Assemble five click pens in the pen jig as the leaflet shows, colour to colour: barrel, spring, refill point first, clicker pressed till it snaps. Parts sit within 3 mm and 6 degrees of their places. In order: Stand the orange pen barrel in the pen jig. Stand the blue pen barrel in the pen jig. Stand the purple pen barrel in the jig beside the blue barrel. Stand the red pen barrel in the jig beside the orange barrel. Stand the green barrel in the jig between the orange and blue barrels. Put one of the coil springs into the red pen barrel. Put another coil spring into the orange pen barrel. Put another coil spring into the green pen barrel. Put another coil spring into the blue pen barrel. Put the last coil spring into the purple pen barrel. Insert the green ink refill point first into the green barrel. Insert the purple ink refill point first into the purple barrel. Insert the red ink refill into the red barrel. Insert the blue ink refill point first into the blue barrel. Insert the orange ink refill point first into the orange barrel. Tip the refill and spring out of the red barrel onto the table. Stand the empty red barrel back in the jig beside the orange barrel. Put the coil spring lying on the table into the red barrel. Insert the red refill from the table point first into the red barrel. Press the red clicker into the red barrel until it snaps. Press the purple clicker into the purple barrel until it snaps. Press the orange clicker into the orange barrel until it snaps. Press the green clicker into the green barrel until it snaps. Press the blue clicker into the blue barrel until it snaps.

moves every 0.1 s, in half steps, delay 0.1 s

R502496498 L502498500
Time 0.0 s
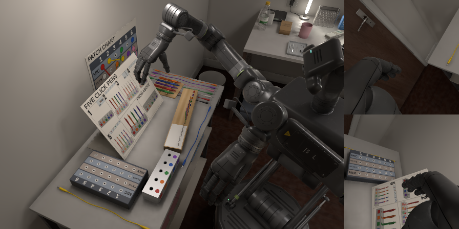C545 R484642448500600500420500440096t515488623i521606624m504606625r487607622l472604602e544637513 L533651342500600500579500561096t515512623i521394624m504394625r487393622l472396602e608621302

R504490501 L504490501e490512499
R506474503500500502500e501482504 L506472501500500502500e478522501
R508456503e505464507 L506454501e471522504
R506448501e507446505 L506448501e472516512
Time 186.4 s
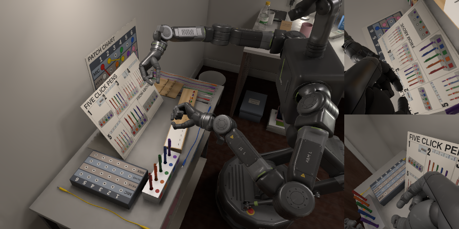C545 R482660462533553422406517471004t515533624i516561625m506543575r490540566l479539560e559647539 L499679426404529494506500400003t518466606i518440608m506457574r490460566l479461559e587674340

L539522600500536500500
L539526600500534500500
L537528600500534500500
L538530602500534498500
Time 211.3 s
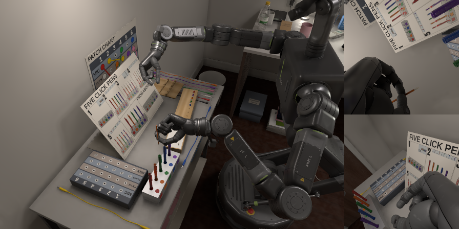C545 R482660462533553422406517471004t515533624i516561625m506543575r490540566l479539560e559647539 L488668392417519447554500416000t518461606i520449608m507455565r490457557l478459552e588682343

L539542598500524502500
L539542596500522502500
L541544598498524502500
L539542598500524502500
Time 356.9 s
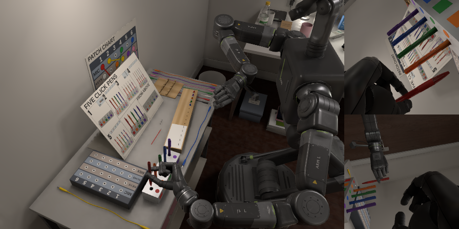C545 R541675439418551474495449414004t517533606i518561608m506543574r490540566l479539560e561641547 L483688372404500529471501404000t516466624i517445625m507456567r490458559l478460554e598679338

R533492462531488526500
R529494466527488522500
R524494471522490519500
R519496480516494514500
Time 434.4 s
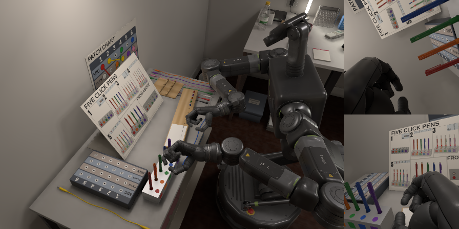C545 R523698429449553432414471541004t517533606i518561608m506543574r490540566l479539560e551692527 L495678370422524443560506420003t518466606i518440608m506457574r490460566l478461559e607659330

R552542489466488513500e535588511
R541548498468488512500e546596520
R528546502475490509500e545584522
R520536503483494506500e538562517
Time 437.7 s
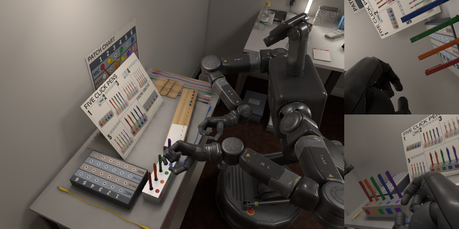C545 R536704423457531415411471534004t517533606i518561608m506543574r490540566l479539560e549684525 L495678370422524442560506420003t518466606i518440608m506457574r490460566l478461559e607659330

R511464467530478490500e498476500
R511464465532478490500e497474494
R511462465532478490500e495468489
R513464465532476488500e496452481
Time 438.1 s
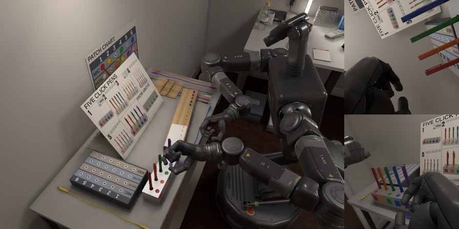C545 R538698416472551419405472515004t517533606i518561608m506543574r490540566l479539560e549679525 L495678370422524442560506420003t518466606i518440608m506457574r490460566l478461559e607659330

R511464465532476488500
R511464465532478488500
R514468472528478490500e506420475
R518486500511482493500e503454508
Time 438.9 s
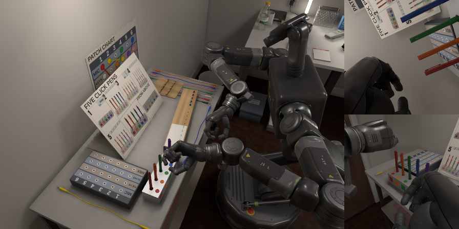C545 R543693414497569427403482486004t517533606i518561608m506543574r490540566l479539560e549667528 L495678370422524443560506420003t518466606i518440608m506457574r490460566l478461559e607660330

R509512521
R504500501498500500500
hold
hold
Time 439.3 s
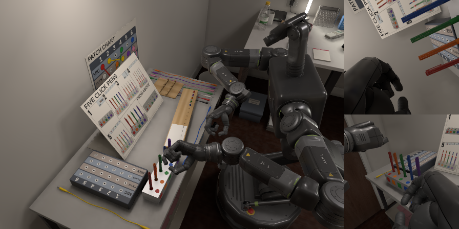C545 R545697420496560420403480489004t517533606i518561608m506543574r490540566l479539560e550676536 L495678370422524442560506420003t518466606i518440608m506457574r490460566l478461559e608659330

R501506520497500504500
R501514538495498509500
R500524557492498515500
R501530569489498519500e532554579
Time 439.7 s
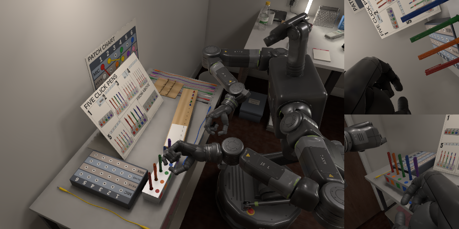C545 R545698422496560420403478489004t517533606i518561608m506543574r490540566l479539560e551679540 L495678370422524442560506420003t518466606i518440608m506457574r490460566l478461559e607659330

R499538579487498520500e548562593
R500540585485498522500e563566601
R502538577487498520500
R501532565490498517500
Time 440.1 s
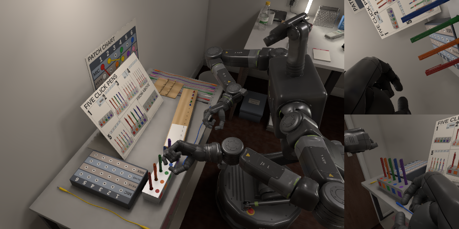C545 R544705437488551415408463490004t517533606i518561608m506543574r490540566l479539560e560691558 L495678370422524443560506420003t518466606i518440608m506457574r490460566l478461559e608659330

R499522548492498511500
R499514534495498509500
R502506518
R501502506498500502500
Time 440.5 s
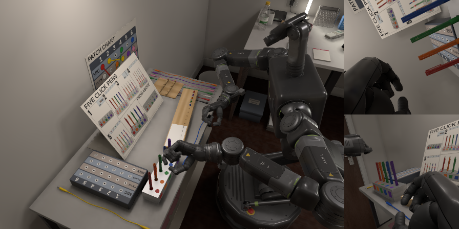C545 R544710447485546412411455491004t517533606i518561608m506543574r490540566l479539560e571699570 L495678370422524443560506420003t518466606i518440608m506457574r490460566l478461559e608659330

hold
hold
hold
L501492508506504503500t500504500i500497500
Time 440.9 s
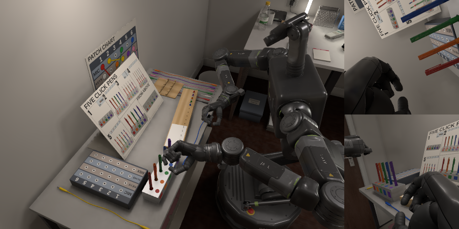C545 R544711448485545412412454492004t517533606i518561608m506543574r490540566l479539560e572700571 L495678370422524442560506420003t518466606i518440608m506457574r490460566l478461559e607659330

L500488516514508504500
L497484524522512505500t500503500
L496482530527516508500
L493480533531518510500
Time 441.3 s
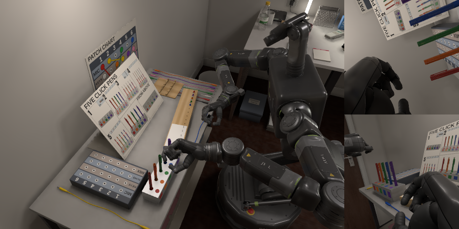C545 R544711448485545412412454492004t517533606i518561608m506543574r490540566l479539560e572700571 L495677373419527448556514419008t517470606i518437608m506457574r490460566l478461559e608659330

L493478535535520511500
L493478537535520509500
L493480537535520509500
L493480537535520511500
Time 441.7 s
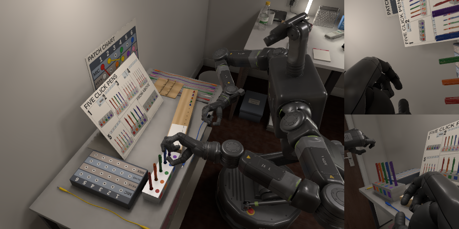C545 R544711448485545412412454492004t517533606i518561608m506543574r490540566l479539560e572700571 L493673380411531466544536418008t517470606i518437608m506457574r490460566l478461559e608662329

L493480537535520511500
L493478539537520511500
L493480539537520511500
L491480537537520511500
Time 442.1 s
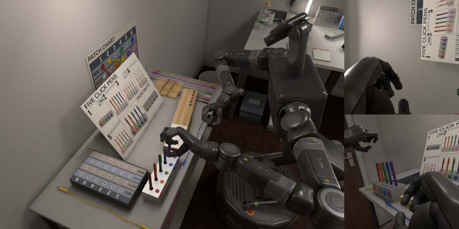C545 R544711448485545412412454492004t517533606i518561608m506543574r490540566l479539560e572700571 L491670388406531486530558424008t517470606i518437608m506457574r490460566l478461559e606666329

L491480537535520509500
L493480539535520509500
L492480541535522509500
L493484552533522507500
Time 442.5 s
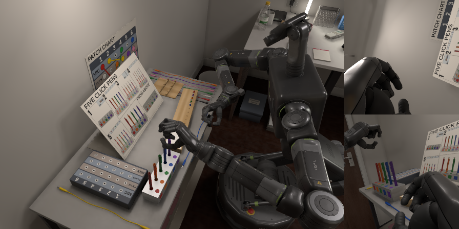C545 R544711448485545412412454492004t517533606i518561608m506543574r490540566l479539560e572700571 L488666396404526506517576438008t517470606i518437608m506457574r490460566l478461559e601670330

L493490564530522500500
L497500578518518486500
L504510587503514476500
L510514592494512471500
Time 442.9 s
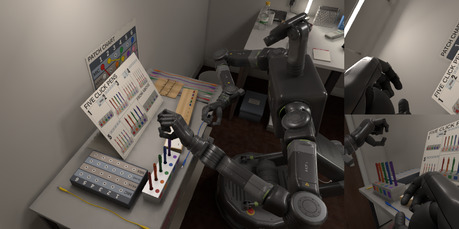C545 R544711448485545412412454492004t517533606i518561608m506543574r490540566l479539560e572700571 L487665408406524524510587452008t517470606i518437608m506457574r490460566l478461559e592675332

L510516590492512471500e447484519
L508518592490512470500
L507520596488512466500
R502498502 L508524602487512464500
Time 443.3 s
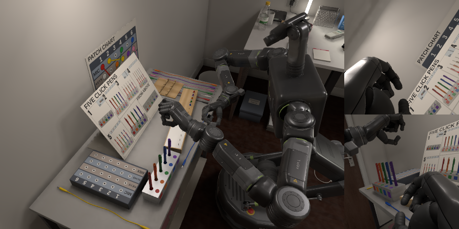C545 R544711448485545412412454492004t517533606i518561608m506543574r490540566l479539560e572700571 L488669424414541530521583448008t517470606i518437608m506457574r490460566l478461559e581673336

L509526608485514462500
L507526608485514462500
L507524608487512462500e422434570
L507524608487512462500e427430579
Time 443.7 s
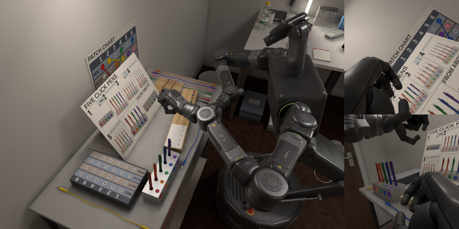C545 R544711448485545412412454492004t517533606i518561608m506543574r490540566l479539560e572700571 L490675445429563532535570438008t517470606i518437608m506457574r490460566l478461559e565664346

L507526608487512462500e434428586
L507524610487514462500
L507526608489512462500
L509526608489512462500
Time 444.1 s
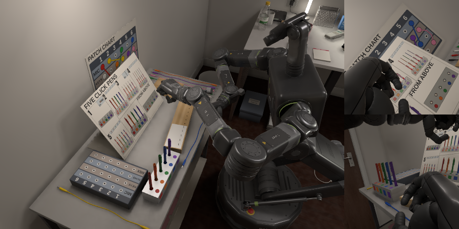C545 R544710448485545412412454492004t517533606i518561608m506543574r490540566l479539560e572700571 L491681466451582530545553429008t517470606i518437608m506457574r490460566l478461559e552650363

L519528610487508462500
L533526610487504466500e464466618
L557528601486496472500e475470606
L575526589485488478500e486470599
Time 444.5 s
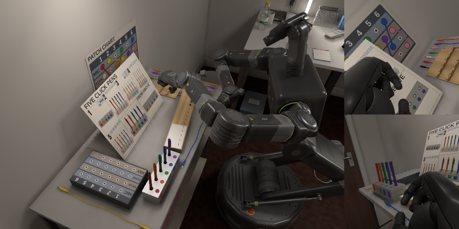C545 R544711448485545412412454492004t517533606i518561608m506543574r490540566l479539560e572700571 L496689490479595524552532421008t517470606i518437608m506457574r490460566l478461559e543642385

L588524583484482484500e496464602
L590524579484482486500
L588522579484482486500
L585526574484482484500
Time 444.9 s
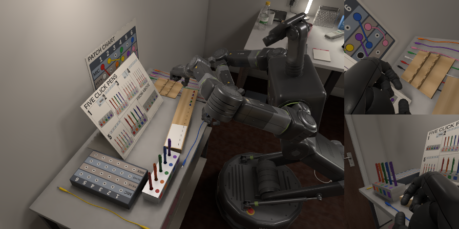C545 R544711448485545412412454492004t517533606i518561608m506543574r490540566l479539560e572700571 L510694505489599513562517423008t517470606i518437608m506457574r490460566l478461559e542635405

L574528565486484486500e512492601
L558532550489488490500e511500580
L534532529495494495500
L517530510498496498500e493524523
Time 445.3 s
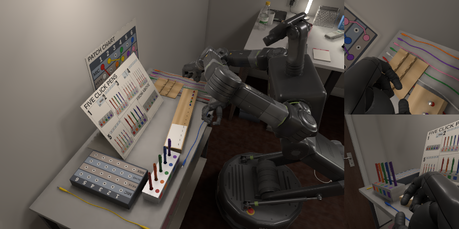C545 R544711449485545412412454492004t517533606i518561608m506543574r490540566l479539560e572700571 L526700519498600502571503430008t517470606i518437608m506457574r490460566l478461559e544633425

L504516499
hold
hold
hold
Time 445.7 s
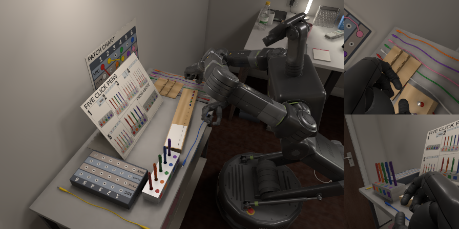C545 R544711449485545412412454492004t517533606i518561608m506543574r490540566l479539560e572700571 L529705521500600500573500432008t517470606i518437608m506457574r490460566l478461559e543636427

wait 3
L501498496
L501498494
hold
hold
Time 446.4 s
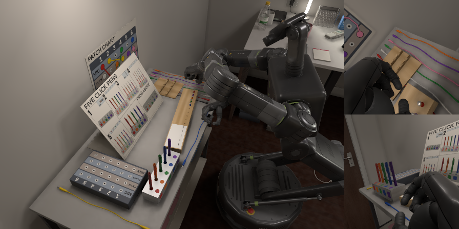C545 R544711449485545412412454492004t517533606i518561608m506543574r490540566l479539560e572700571 L529705521500600500573500432008t517470606i518437608m506457574r490460566l478461559e543636427

hold
L502516498
L502536498500502500500
Re502500500 L505552497e483540504
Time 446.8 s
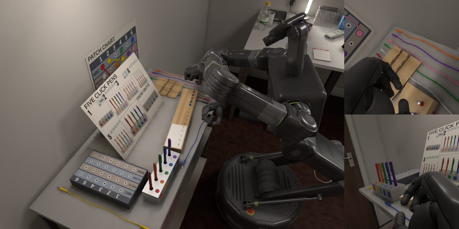C545 R544711449485545412412454492004t517533606i518561608m506543574r490540566l479539560e572700571 L529707521500600500573500432008t517470606i518437608m506457574r490460566l478461559e543636427

L505554497e480552501
L505548497
L502540498
L502532498
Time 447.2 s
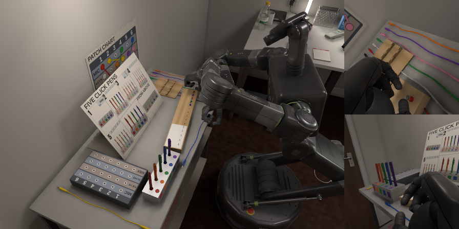C545 R544711449485545412412454492004t517533606i518561608m506543574r490540566l479539560e572700571 L529717521500600500573500431008t517470606i518437608m506457574r490460566l478461559e540645427

L502526498e490534501
L502514498e492524499
hold
L500496498
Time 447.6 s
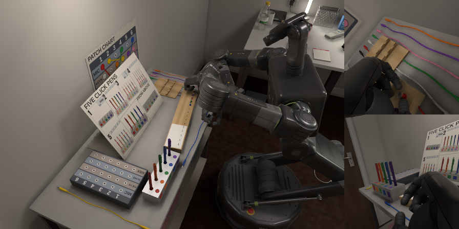C545 R544711449485545412412454492004t517533606i518561608m506543574r490540566l479539560e572700571 L529722521500600500573500431008t517470606i518437608m506457574r490460566l478461559e538650428

hold
hold
L502500498500500498500t500495500i500505500
hold
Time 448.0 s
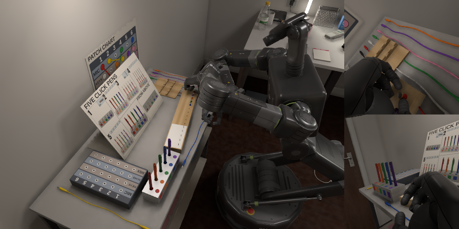C545 R544711449485545412412454492004t517533606i518561608m506543574r490540566l479539560e572700571 L529722521500600500572500431008t517470606i518437608m506457574r490460566l478461559e538650428

L502498498i500505500
Lt500498500i501505500
Li501505500
Lt500498500i501506500
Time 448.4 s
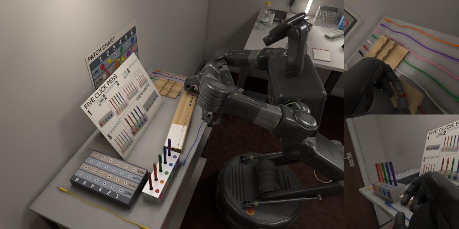C545 R544711449485545412412454492004t517533606i518561608m506543574r490540566l479539560e572700571 L529722521501600500573500431000t517465606i519443608m506457574r490460566l478461559e538650428

Lt500501499i500501499
Lt500499498i500503497m500500499r500499499l501500499
Lt501498498m500500497r500500497l501500497
L502496498t501496499i501504498
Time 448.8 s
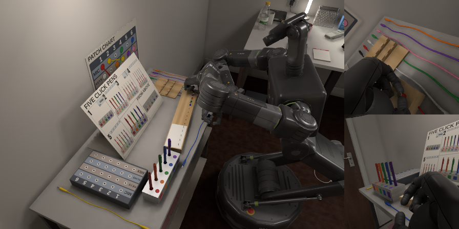C545 R544711449485545412412454492004t517533606i518561608m506543574r490540566l479539560e572700571 L529722521501600500573500431000t517465606i519445608m506457574r490460566l479461559e538650428

L502484498m500500497r500500497l501500497
L502472498m500500497r500500497
L503464496m500500497r500500497l500500498
L503462496m500500497r500500497l500500498
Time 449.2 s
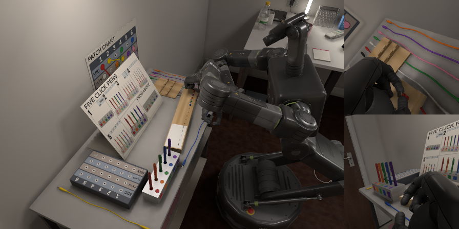C545 R544711449485545412412454492004t517533606i518561608m506543574r490540566l479539560e572700571 L529719521500600500572500431000t518465606i519445608m506457569r490460561l479461555e538649427

L502458498
L501454496500502500500m500500497r500499498l500499499
L495446479500504500500e504474472
L488440458500506500500e503470450
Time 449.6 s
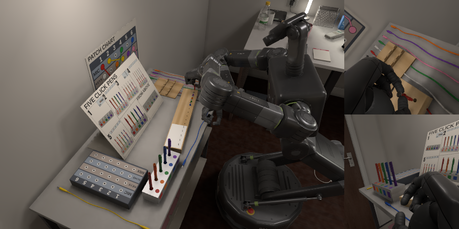C545 R544711449485545412412454492004t517533606i518561608m506543574r490540566l479539560e572700571 L529711520501600500572500431000t518465606i519445608m506456566r490460559l479460553e539645426

L478444426500508500500m500499499r500499499l500499499e499472419
L471452403500508500500e501486393
L467458390500508500500e504496383
L467460390500510500500e512498387
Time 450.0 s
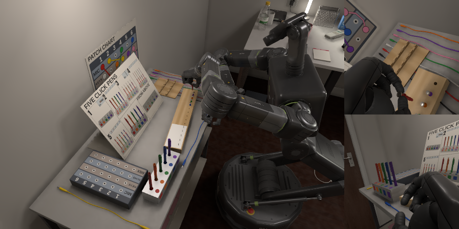C545 R544711449485545412412454492004t517533606i518561608m506543574r490540566l479539560e572700571 L524701505500600500568500427000t518465606i519445608m506456564r490459558l478459552e539640411

L467460390500510500500e517504387
L467458388500510500500e525506388
Re498492500 L467458388500508500500e528510397
L465458388498508498500e533512406
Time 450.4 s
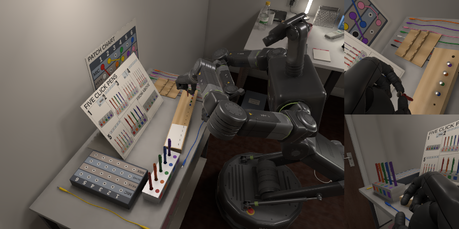C545 R544711449485545412412454492004t517533606i518561608m506543574r490540566l479539560e572700571 L518694486500600501564501423000t518465606i519445608m506456564r490459558l478459552e542640388

L465460390498508498500
L465462390498510500500
L467462390500510500500
L467464390500510500500e539518435
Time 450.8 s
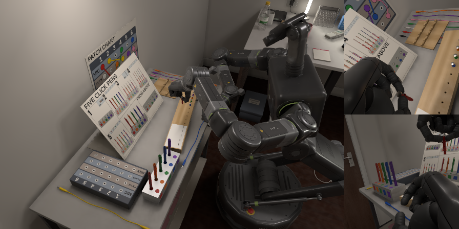C545 R544711448485545412412454492004t517533606i518561608m506543574r490540566l479539560e572700571 L510685461500600500559500419000t518465606i519445608m506456564r490459558l478459552e549644370

L465470386500508500500
L465476386498508500500
L465488386498510500500
L463492386498510500500
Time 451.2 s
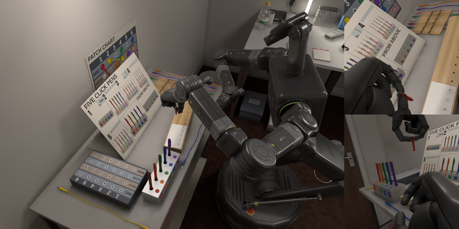C545 R544711448485545412412454492004t517533606i518561608m506543574r490540566l479539560e572699571 L503680439501600501554500416000t518465606i519445608m506456564r490459558l478459552e557648357

L463494386500510500500e525522467
L465494386500508500500e524516473
L465494386498508500500e519512480
L463496386498508500500e510510489
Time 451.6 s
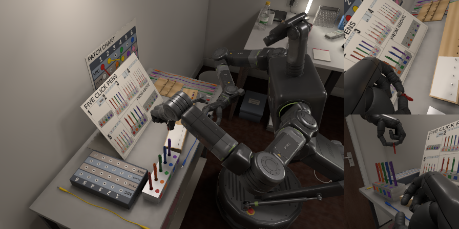C545 R544711448485545412412454492004t517533606i518561608m506543574r490540566l479539560e572699571 L495679416501600501548500412000t518465606i519445608m506456564r490459558l478459552e563653350

L463496386498510500500e503510496
L463496386500510502500e496506501
L465494388500510502500e489502509
L469496391498508500500e479496517
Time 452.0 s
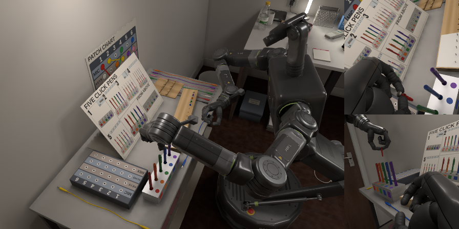C545 R544710448485545412412454492004t517533606i518561608m506543574r490540566l479539560e572699571 L487679393500600501543501410000t518465606i519445608m506456564r490459558l478459552e564655348

L471504403498508500500e475496523
L476510424
L486518454
L495522479498502500500
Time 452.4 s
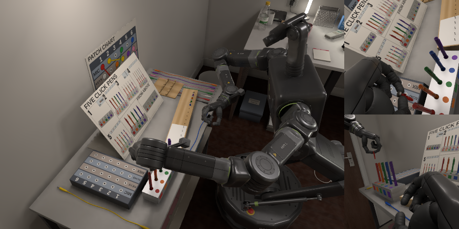C545 R544711448485545412412454492004t517533606i518561608m506543574r490540566l479539560e572700571 L481681374501600501539501408000t518465606i519445608m506456564r490459558l478459552e560655352

L501516496
L502506502
L502498502498500502500
hold
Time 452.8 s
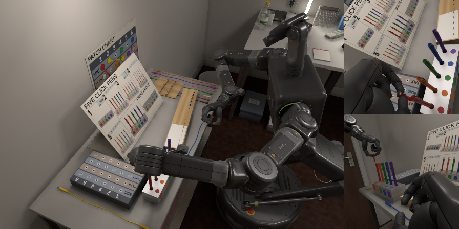C545 R544711448485545412412454492004t517533606i518561608m506543574r490540566l479539560e572700571 L480684373501600500538500407000t518465606i519445608m506456564r490459558l478459552e559656352

hold
L506498503503500505500
L507498505505500509500
L508498503505500511500
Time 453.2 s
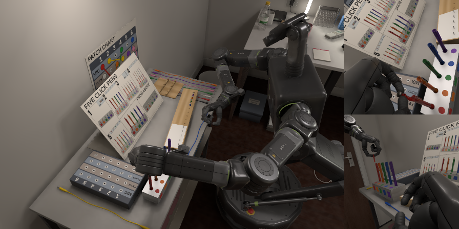C545 R544711448485545412412454492004t517533606i518561608m506543574r490540566l479539560e572700571 L481684373499600501538501407000t518465606i519445608m506456564r490459558l478459552e560657351

L508498503505500509500
L506504503
L504512503
L502518502
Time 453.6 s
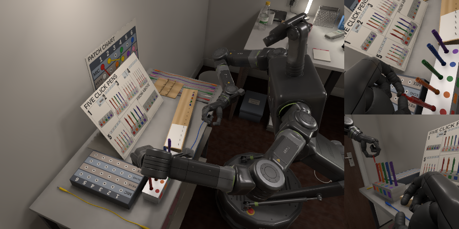C545 R544711448485545412412454492004t517533606i518561608m506543574r490540566l479539560e572700571 L481685373494600504537506407000t518465606i519445608m506456564r490459558l478459552e564659348

L502522502
L502530500500500500500
L500542498
L498548498
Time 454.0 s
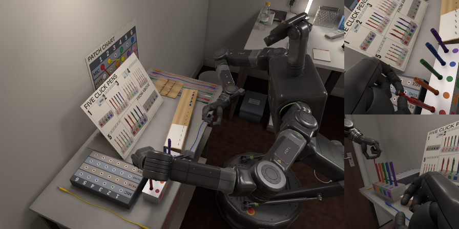C545 R544710448485545412412454492004t517533606i518561608m506543574r490540566l479539560e572699571 L481687374493600505537507408000t518465605i519444606m506456564r490459558l478459552e564660347

L501548494
L503538494
L506516499i500502500r499499500
L504518501
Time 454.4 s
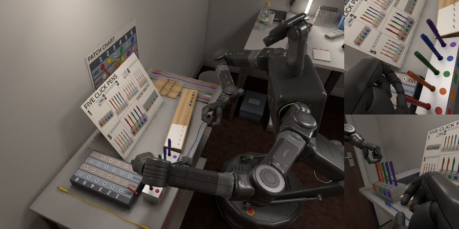C545 R544711448485545412412454492004t517533606i518561608m506543574r490540566l479539560e572700571 L481694373493600504538507408000t518461604i520448606m506456564r490459558l478459552e565663346

hold
hold
L500514498
L503502496
